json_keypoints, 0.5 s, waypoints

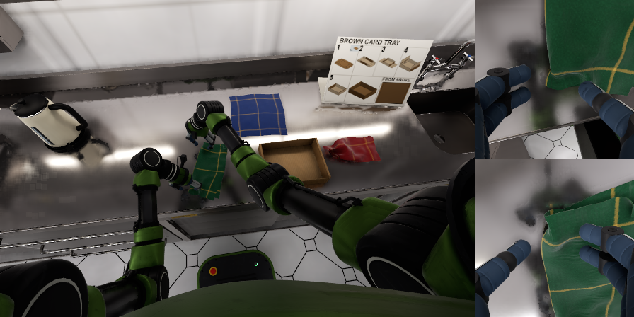R 630 68 47, -2 -4 -100, -34 -94 5, 46, tips 0 -32 145, 12 31 146, -12 31 147. L 438 138 47, 8 -8 -99, -34 -94 5, 45, tips 0 32 146, 12 -30 147, -12 -30 147. Base. Camera 99 -9 847, 48 -7 -88, -15 -99 0
{"right": {"points": [631.8, 73.3, 166.6, 641.0, 98.9, 45.2, 618.8, 37.4, 48.2], "thumb": [0.0, -31.7, 145.4], "index": [11.5, 31.0, 146.4], "middle": [-11.5, 30.9, 146.6]}, "left": {"points": [429.1, 147.7, 166.1, 427.2, 107.5, 48.5, 449.2, 168.4, 45.2], "thumb": [0.0, 31.6, 145.7], "index": [11.5, -30.3, 146.8], "middle": [-11.5, -30.3, 146.8]}, "base": [0.0, 0.0, 0.000]}

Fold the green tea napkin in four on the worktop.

{"right": {"points": [627.5, 60.9, 207.4, 638.4, 91.5, 87.4, 616.2, 29.9, 87.5], "thumb": [0.0, -32.3, 145.6], "index": [11.5, 30.9, 146.4], "middle": [-11.5, 30.7, 146.7]}, "left": {"points": [408.6, 140.4, 204.4, 424.5, 100.1, 87.9, 446.6, 160.8, 87.8], "thumb": [0.0, 31.7, 145.7], "index": [11.5, -30.4, 146.7], "middle": [-11.5, -30.6, 146.8]}}
